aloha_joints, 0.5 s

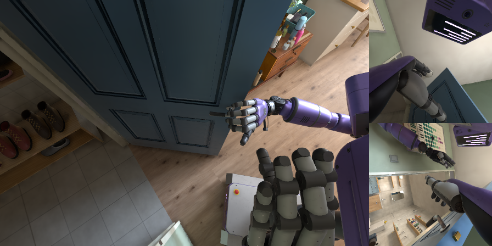R joints -35 13 20 128 -39 46 32, 511 -370 1028, 97 23 -11, -5 59 80, 0, tips 113 167 140, 40 140 183, 8 147 195, -23 137 185, -56 120 159. L joints 27 13 -40 138 -4 3 51, 441 -81 1501, 25 -93 28, 5 -28 -96, 168, tips 26 19 216, 37 -183 218, 7 -183 219, -22 -184 213, -49 -181 180. Torso joints 526. Camera 599 28 1867, 12 -39 -91, -98 -18 -5
[0.469, 0.221, -0.700, 2.405, -0.064, 0.045, 0.888, 1.00, 0.026, 0.019, 0.216, 0.037, -0.183, 0.218, 0.007, -0.183, 0.219, -0.022, -0.184, 0.213, -0.049, -0.181, 0.180, -0.611, 0.226, 0.344, 2.229, -0.686, 0.801, 0.566, 0.00, 0.113, 0.167, 0.140, 0.040, 0.140, 0.183, 0.008, 0.147, 0.195, -0.023, 0.137, 0.185, -0.056, 0.120, 0.159, 0.526]

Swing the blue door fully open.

[0.470, 0.220, -0.702, 2.405, -0.065, 0.045, 0.887, 1.00, 0.026, 0.018, 0.216, 0.037, -0.182, 0.218, 0.007, -0.183, 0.219, -0.022, -0.184, 0.213, -0.049, -0.181, 0.180, -0.610, 0.262, 0.409, 2.191, -0.636, 0.837, 0.586, 0.00, 0.112, 0.167, 0.140, 0.040, 0.140, 0.183, 0.008, 0.147, 0.195, -0.023, 0.137, 0.185, -0.056, 0.120, 0.159, 0.526]
